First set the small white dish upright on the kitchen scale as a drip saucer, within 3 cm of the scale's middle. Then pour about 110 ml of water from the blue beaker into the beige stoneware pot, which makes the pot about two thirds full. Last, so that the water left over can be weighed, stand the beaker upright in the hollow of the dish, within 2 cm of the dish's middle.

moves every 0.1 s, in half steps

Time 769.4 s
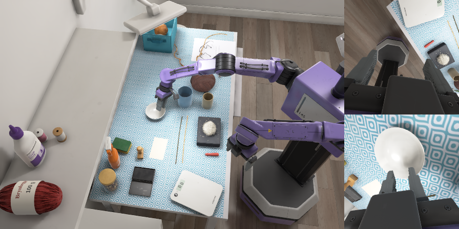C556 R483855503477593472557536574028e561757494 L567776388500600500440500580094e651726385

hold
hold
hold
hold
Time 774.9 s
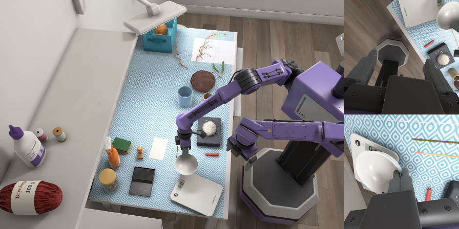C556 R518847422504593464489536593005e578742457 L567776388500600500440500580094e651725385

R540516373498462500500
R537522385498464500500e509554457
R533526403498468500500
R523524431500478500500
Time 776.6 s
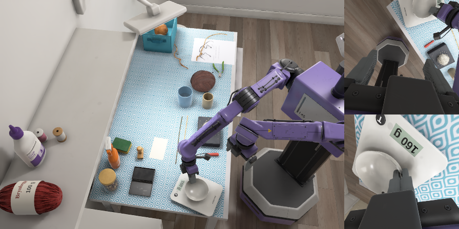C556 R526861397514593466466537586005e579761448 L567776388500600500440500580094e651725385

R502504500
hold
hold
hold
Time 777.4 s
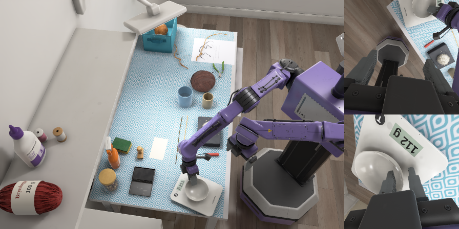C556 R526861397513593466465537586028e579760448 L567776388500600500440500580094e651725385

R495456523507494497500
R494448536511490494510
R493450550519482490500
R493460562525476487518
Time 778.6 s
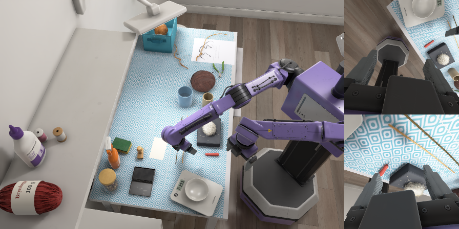C556 R521847442538589526433507574084e572765456 L567776388500600500440500580094e651725385

R488502643536466483500
R488502643536466483500
R488504641536468483500
R489506639538468484500
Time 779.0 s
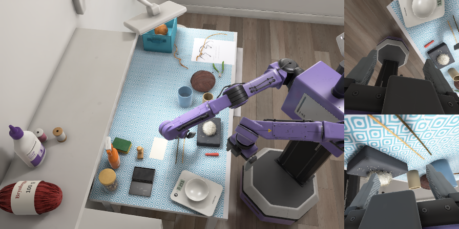C556 R518847468538576553419500559094e570769458 L567776388500600500440500580094e651725385

R490506633538466484500
R489506627536466483500
R489504616536466483500
R491506609536468483500
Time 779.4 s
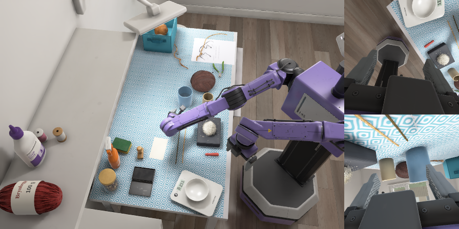C556 R516848491532557576409497541094e570774459 L567776388500600500440500580094e651725385

R492506594532470484500
R495508581527474487500
R498508559518482492500
R500506539511488494500e506520491
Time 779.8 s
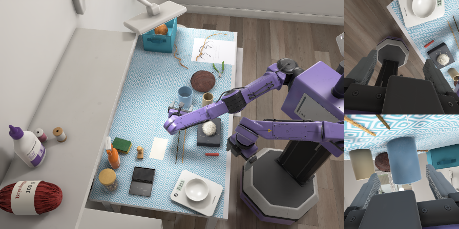C556 R515849507523540589403499525094e570779458 L567776388500600500440500580094e651725385

R500504520e506514493
Re505504495
hold
hold
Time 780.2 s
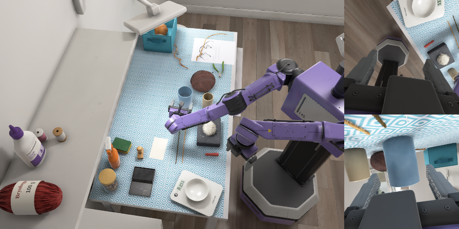C556 R515850509521537590403500523094e571780458 L567776388500600500440500580094e651726385

hold
R504504511
R507510524
R511518545
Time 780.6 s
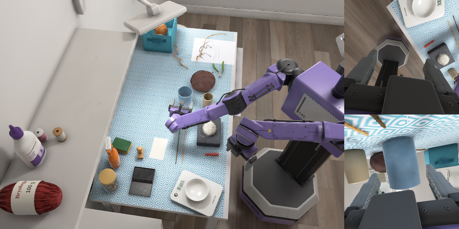C556 R515851512521537590403500523094e571780458 L567776388500600500440500580094e651726385

R516524561
R516528567
R517528565
R514522556
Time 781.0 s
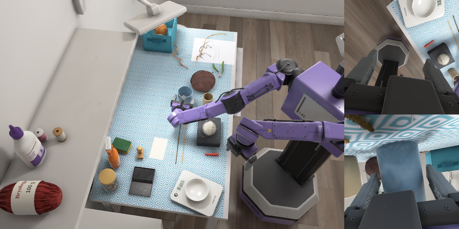C556 R518856524522537590403500523094e570782460 L567776388500600500440500580094e651726385

R511516545
R508510528
R505506515
hold
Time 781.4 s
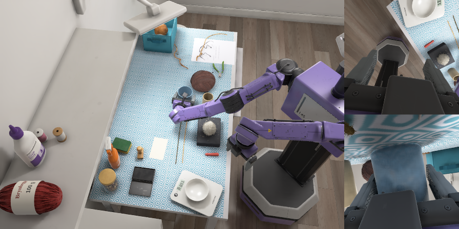C556 R519858529521537590403500523094e569783462 L567776388500600500440500580094e651726385

hold
R500500500
R500500500500500500460
R500500500500500500460
R500500500500500500460
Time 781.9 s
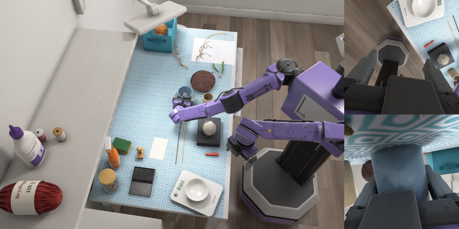C556 R519858529521537590403500523086e569783462 L567776388500600500440500580094e651726385

R500500500500500500490
R500500500500500500490
R500500500500500500490
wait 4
R500492500
R502482500502502502500
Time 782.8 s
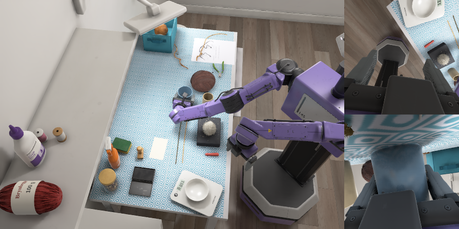C556 R519858529521538590403500523086e569783462 L567776388500600500440500580094e651726385

R504470499500504508500
R509464496501506515500
R515466495499510522500
R522472494500516529500
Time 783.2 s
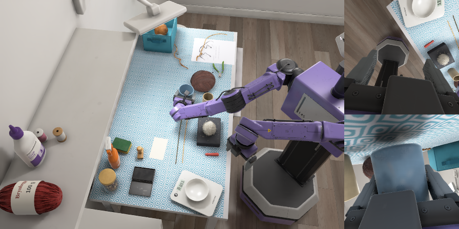C556 R521853529521539589404492526086e570778459 L567776388500600500440500580094e651726385

R526480495499518533500
R526486493501518533500
R526490493501518535500
R526494493501520535500
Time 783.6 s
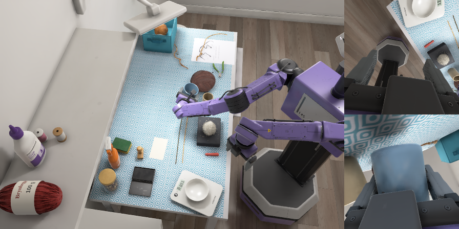C556 R525850528522544587411473537086e573773454 L567776388500600500440500580094e651726385

R522494494498518536500
R517494496500514537500
R513492497503508535500
R511492498503506533500
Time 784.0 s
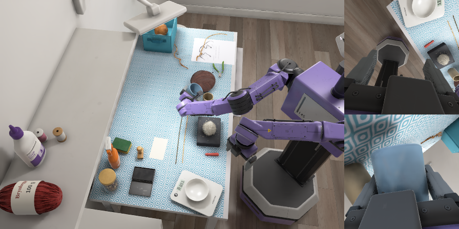C556 R528850527519549585424453545086e576770450 L567776388500600500440500580094e651726385

R509492498503504525500
R504494499502502517500
R502496498500500508500
hold
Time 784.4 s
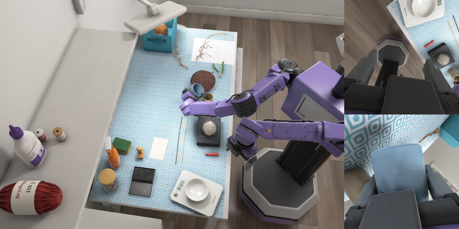C556 R529849527514551585431443545086e579769447 L567776388500600500440500580094e651726385

hold
hold
hold
hold
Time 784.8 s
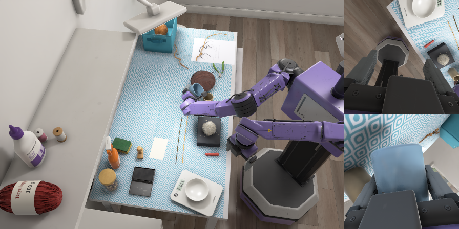C556 R529849527514551585431444545086e579769447 L567776388500600500440500580094e651726385

Re492484510
Re480462528
Re470446545
R502498500e468442554
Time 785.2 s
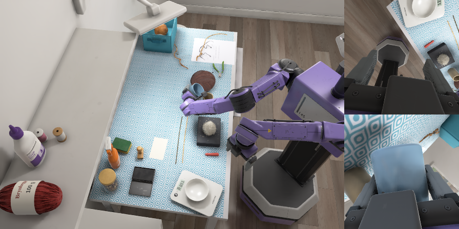C556 R530849527514551585431444545086e576764451 L567776388500600500440500580094e651726385

Re468442563
Re469448569
Re469454577
Re472458584
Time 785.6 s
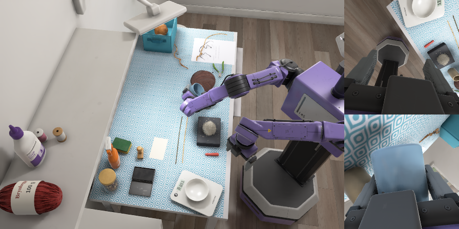C556 R530849527514551585431444545086e570754463 L567776388500600500440500580094e651725385

R500496498501500506500e479468569
R502494498501500513500e495476532
R507490497503500523500
R513484497505500534500
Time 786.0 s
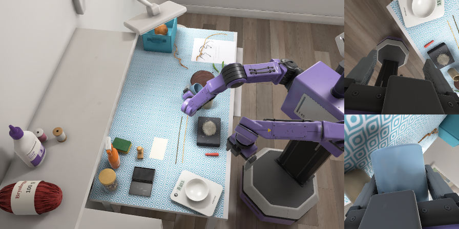C556 R530849527511551585435439545086e568749471 L567776388500600500440500580094e651726385

R515478495505500542500
R517474498505500544500
R515472499507500544500
R513476499507500544500
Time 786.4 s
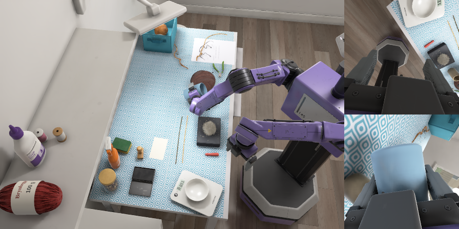C556 R532845527496550587454422543086e574746460 L567776388500600500440500580094e651726385

R509480498506500540500
R507486497504500528500
R504490499502500517500e515504479
R502494500501500513500e509504488
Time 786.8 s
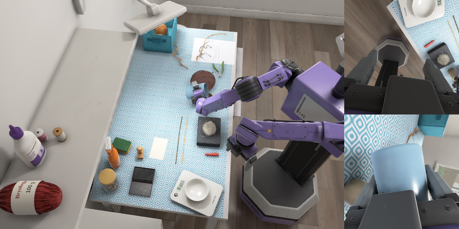C556 R534842526487545588471413540086e580748451 L567776388500600500440500580094e651726385

R502496500502500511500
R502496498502500511500
R502494498502500509500
R502494498500500510500
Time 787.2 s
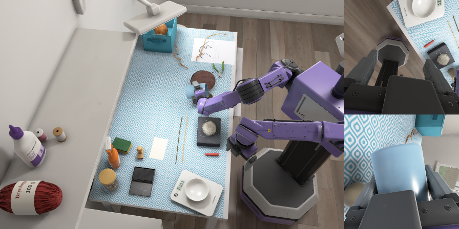C556 R534842527484544588477411540086e582749449 L567776388500600500440500580094e651726385

R502494498500500510500
R502494500502500511500
R502496500502500509500
R502496498502500511500
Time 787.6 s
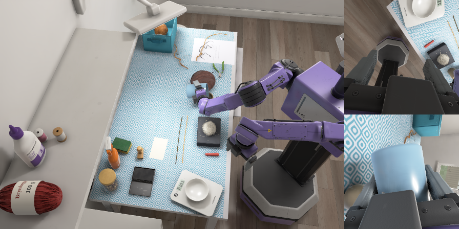C556 R534841527481542589483410539086e583750446 L567776388500600500440500580094e651726385

R502496498
hold
R500500500498500489500
R498508500497500469500
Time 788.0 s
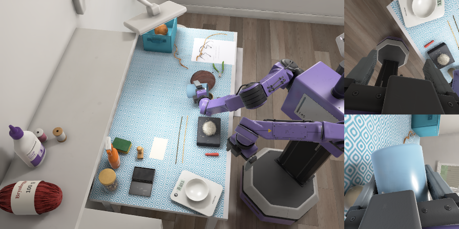C556 R534841527480542589484409539086e584751446 L567776388500600500440500580094e651726385

R494516501494500452500
R489520502492500443500
R485524501492500441500
R484526501492500441500
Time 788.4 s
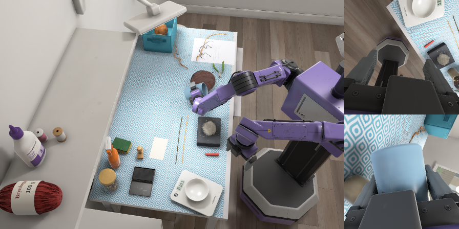C556 R533844527496549587455422542086e575746460 L567776388500600500440500580094e651726385

R484526501494500443500
R483522502493500445500
R487516503494500452500
R489510502494500460500
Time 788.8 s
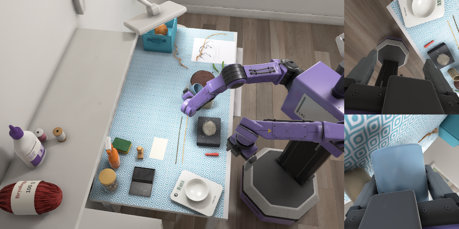C556 R529849527514551585431444545086e567751472 L567776388500600500440500580094e651726385

R496506499496500472500
hold
R500498498
hold
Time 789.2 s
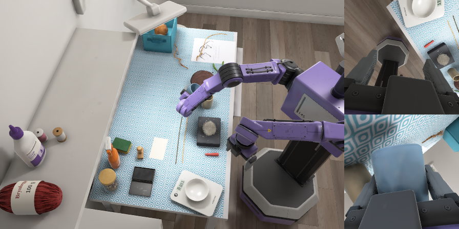C556 R529850527521550584424454546086e565753476 L567776388500600500440500580094e651726385

hold
hold
hold
hold
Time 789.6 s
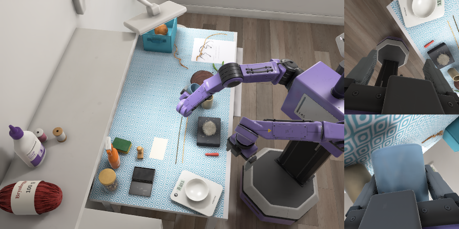C556 R529850527521550584424454546086e565753476 L567776388500600500440500580094e651726385

R500496498500504500500
R501492496498508500500
R502486490494516499500
R501480486492524498500
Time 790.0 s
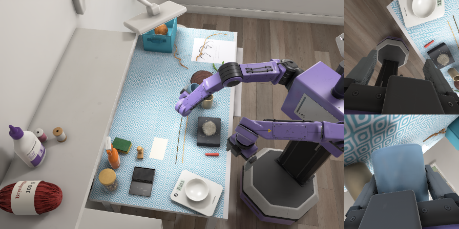C556 R529849527525551582427455550086e565753477 L567776388500600500440500580094e651726385

R501474476490534498500
R500472469491538496500
R501472457491540496500
R503474449489540496500
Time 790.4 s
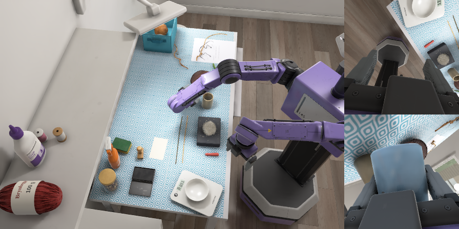C556 R529844521543555571439460568086e563753481 L567776388500600500440500580094e651726385

R505474440488540497500
R505474431488540497500
R504476423490542498500
R504476417491542496500
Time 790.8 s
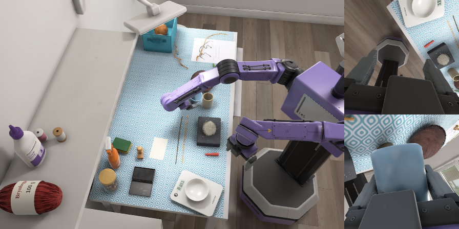C556 R530840509560559554458466584086e563756482 L567776388500600500440500580094e651726385

R505478409489542496500
R504480405489540496500
R505480399488540497500
R506482395488540497500
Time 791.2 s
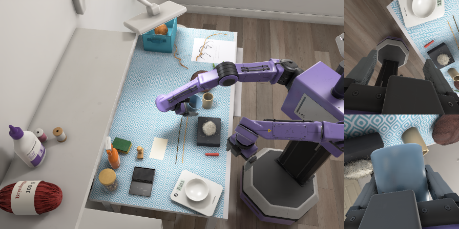C556 R530836492573560532481473594086e562760482 L567776388500600500440500580094e651726385

R508482389488542497500
R506484385489542496500
R505486382489542496500
R505488380489542496500
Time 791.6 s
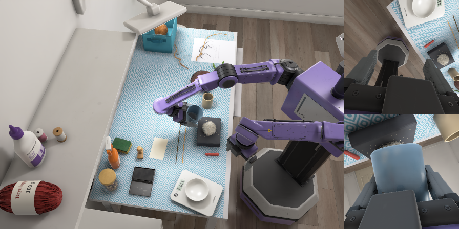C556 R531833472579561508505480598086e562762482 L567776388500600500440500580094e651726385

R506488378489542496500
R506488377489542496500
R504490376488542497500
R504492376488542497500
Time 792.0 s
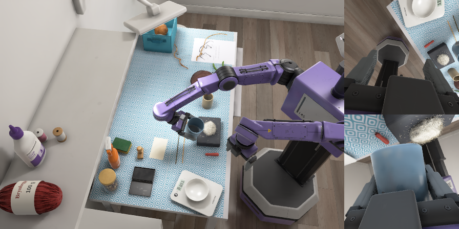C556 R532832450580558483530487595086e562764480 L567776388500600500440500580094e651726385

R504494378488544497500
R504496378488544497500
R501496382488542497500
R501498384488542497500
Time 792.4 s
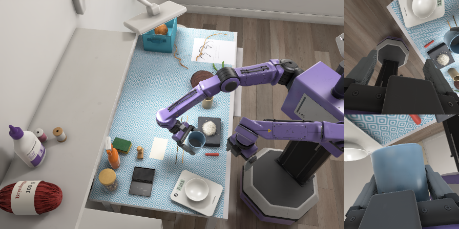C556 R533831428573555459553493584086e563762477 L567776388500600500440500580094e651726385

R500500387489542496500
R501502392489542496500
R499504400488542497500e512480474
R500506404488542497500
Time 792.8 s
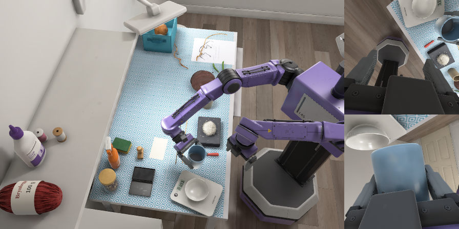C556 R533832408561549438573497569086e564760473 L567776388500600500440500580094e651726385

R499510412490542498500
R498512416490542498500
R496516421490542498500
R497522428490540498500
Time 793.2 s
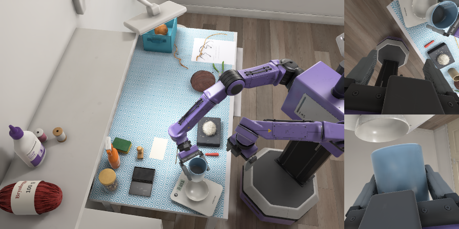C556 R532834392543543421588500548086e566758469 L567776388500600500440500580094e651725385

R497530436491534496500
R500534445493528496500
R501532459496518499500
R502524474498512500500
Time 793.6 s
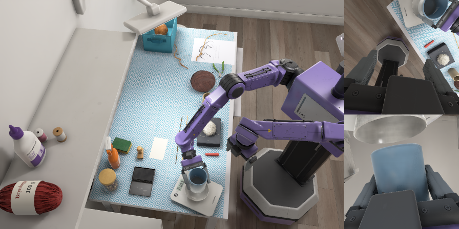C556 R532839382529538412595500531086e567761466 L567776388500600500440500580094e651725385

R501514488
hold
R502500498
hold
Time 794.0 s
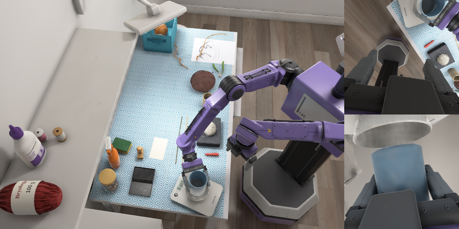C556 R532841380527538411596500529086e567763465 L567776388500600500440500580094e651725385

hold
hold
hold
R500508500
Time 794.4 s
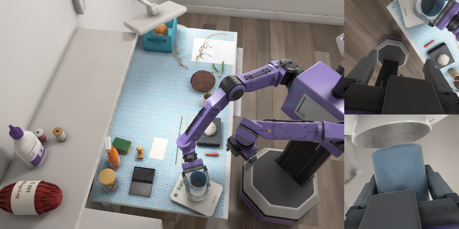C556 R532841380527538411596500529086e567763465 L567776388500600500440500580094e651725385

R500520502
R500536502e502532490
R500544502
R502546500
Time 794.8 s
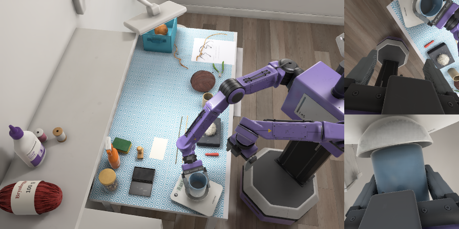C556 R532847380527538411596500529086e567768464 L567776388500600500440500580094e651726385

R500536500
R500522500
R500510500502500500510
R502504500
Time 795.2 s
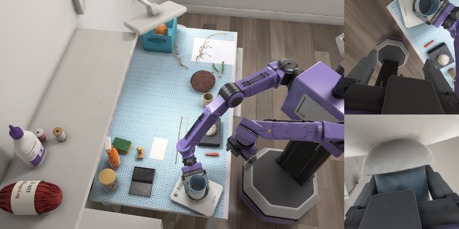C556 R532852380527538411596500529094e567773464 L567776388500600500440500580094e651726385

hold
hold
R500500500
hold
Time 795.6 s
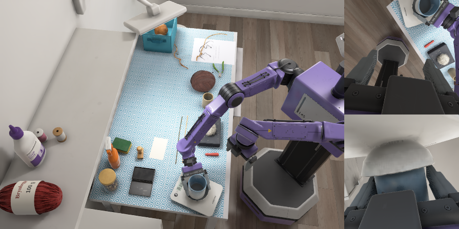C556 R532853380527539412596500529094e567773463 L567776388500600500440500580094e651726385

hold
R498496508
R494490519
R488480538
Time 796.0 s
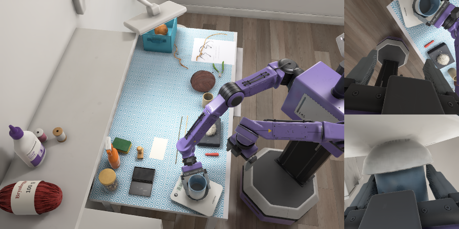C556 R532852382527539412596500529094e567772464 L567776388500600500440500580094e651726385

R484470554
R481456568
R480444573
R480430571e495430544
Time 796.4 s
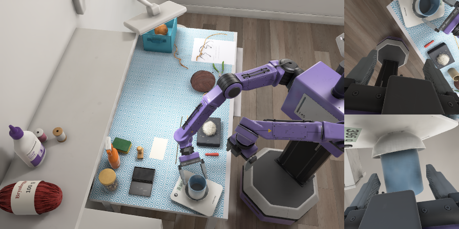C556 R528845393526539412596500528094e564763471 L567776388500600500440500580094e651726385

R481424568e501428541
R483426558e504436538
R486434548e505448534
R490450535
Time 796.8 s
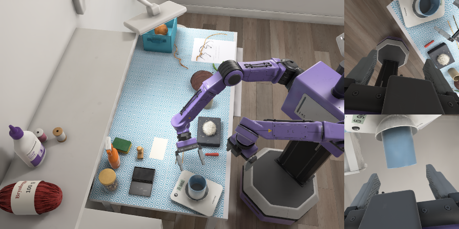C556 R525831404526539412596500528094e565751478 L567776388500600500440500580094e651725385

R493466521
R497484512
hold
hold
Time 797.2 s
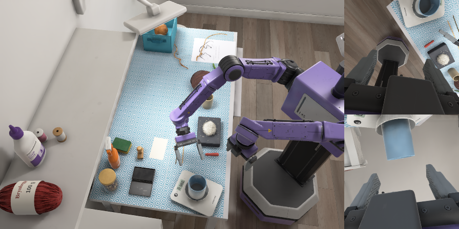C556 R524827407527539412596500529094e565748481 L567776388500600500440500580094e651725385

hold
hold
hold
hold
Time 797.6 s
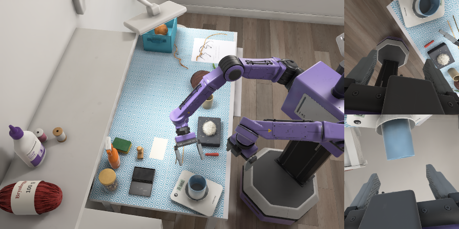C556 R524827407527539412596500529094e565748481 L567776388500600500440500580094e651725385

hold
hold
hold
hold
